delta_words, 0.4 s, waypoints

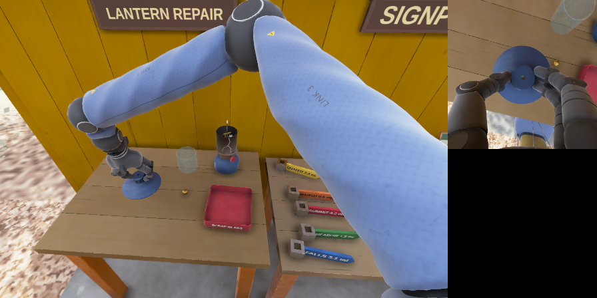R -342 586 558, -4 94 34, 99 -1 14, 41, tips 0 -33 176, 15 32 178, -15 31 177. Camera 801, 0 63 78, 100 0 0

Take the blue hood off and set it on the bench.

R right 1 down 95 tipaway 0 close 15t500521493i500483495m500485496
